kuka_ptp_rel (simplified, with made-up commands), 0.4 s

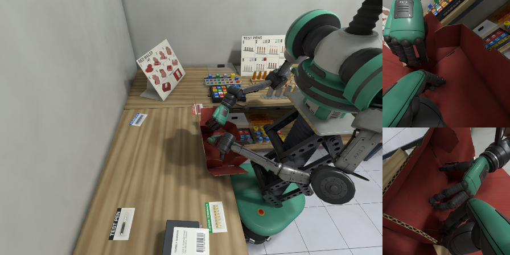R joints -2 24 -24 115 -150 52 120, 428 -86 55, 54 -11 -83, 22 97 1, 0, tips 14 37 124, 21 50 125, 4 51 125, -14 51 123, -27 49 109. L joints 28 29 -47 90 68 -63 -53, 410 37 14, 1 -3 -100, -8 100 -3, 96, tips 15 12 122, 21 -105 124, 3 -110 125, -13 -107 122, -28 -103 103. Torso joints 342. Base. Camera 565 583 713, -3 -72 -69, -100 5 -1

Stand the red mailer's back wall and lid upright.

R: PTP_REL {A1 -0.93, A2 0.08, A3 0.16, A4 0.28, A5 -0.35, A6 -1.23, A7 -0.08}
R: SET_ring({ring_x 0.6, ring_y -2.6, ring_z -1.0})
L: PTP_REL {A1 -0.09, A2 0.11, A3 0.02, A4 0.15, A5 0.00, A6 0.02, A7 0.02}
L: GRIP(90.3)
L: SET_middle({middle_x 1.3, middle_y 4.9, middle_z 0.0})
